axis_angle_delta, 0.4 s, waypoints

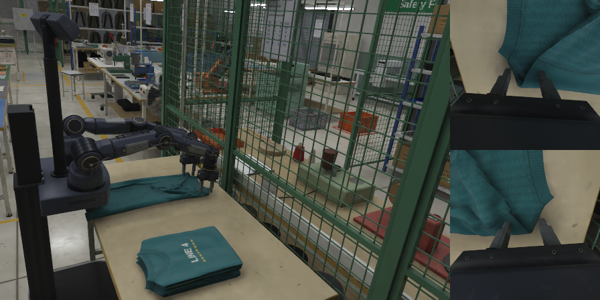R 670 -151 25, -8 0 -100, 100 -1 -8, 51. L 669 83 24, -5 0 -100, -100 1 5, 51. Base. Camera -132 -1632 904, 49 80 -35, 87 -49 8

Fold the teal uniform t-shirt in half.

right position: -0.1 0.0 -0.7; rotation: 0.03 -0.25 -0.97 0.1
left position: 0.0 0.1 -0.7
base: 0.0 0.0 0.0
